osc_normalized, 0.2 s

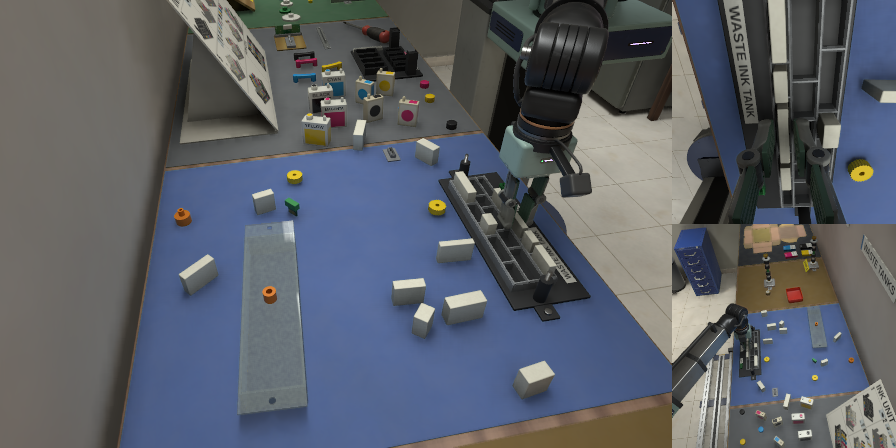R 635 -401 40, 0 0 -100, 0 -100 0, 18. Base. Camera 1093 -734 480, -74 11 -66, 17 98 -2

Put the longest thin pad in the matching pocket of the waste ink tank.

[0.000, 0.000, 0.014, 0.000, 0.000, 0.000, 0.61, 0.000, 0.000, 0.000]
